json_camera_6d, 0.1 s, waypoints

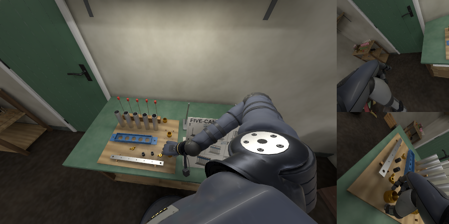R 10 251 670, 4 48 88, -99 -12 11, 25, tips 15 19 124, 15 75 125, 6 43 74, -10 40 66, -22 39 60. L -580 206 119, 0 68 73, 57 60 -56, 72, tips 15 12 123, 16 -105 124, 6 -43 74, -10 -40 66, -22 -39 60. Base. Head -35 47. Camera 690, 0 -68 -73
{"right": {"position": [0.010, 0.251, 0.670], "rotation": [-0.155, 0.872, -0.465, -0.987, -0.118, 0.108], "gripper": 0.025, "thumb": [0.015, 0.019, 0.124], "index": [0.015, 0.075, 0.125], "middle": [0.006, 0.043, 0.074], "ring": [-0.010, 0.040, 0.066], "little": [-0.022, 0.039, 0.060]}, "left": {"position": [-0.580, 0.206, 0.119], "rotation": [0.820, -0.418, 0.390, 0.572, 0.600, -0.560], "gripper": 0.072, "thumb": [0.015, 0.012, 0.123], "index": [0.016, -0.105, 0.124], "middle": [0.006, -0.043, 0.074], "ring": [-0.010, -0.040, 0.066], "little": [-0.022, -0.039, 0.060]}, "base": [0.000, 0.000, 0.000], "head": [-0.609, 0.820]}

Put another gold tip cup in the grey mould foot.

{"right": {"position": [0.010, 0.250, 0.671], "rotation": [-0.152, 0.870, -0.469, -0.988, -0.117, 0.104], "gripper": 0.016, "thumb": [0.015, 0.026, 0.124], "index": [0.015, 0.068, 0.125], "middle": [0.007, 0.043, 0.074], "ring": [-0.010, 0.039, 0.065], "little": [-0.021, 0.040, 0.059]}, "left": {"position": [-0.580, 0.206, 0.119], "rotation": [0.820, -0.418, 0.390, 0.572, 0.600, -0.560], "gripper": 0.071, "thumb": [0.015, 0.012, 0.123], "index": [0.016, -0.106, 0.124], "middle": [0.006, -0.043, 0.074], "ring": [-0.010, -0.040, 0.066], "little": [-0.022, -0.039, 0.060]}, "base": [0.000, 0.000, 0.001], "head": [-0.598, 0.820]}
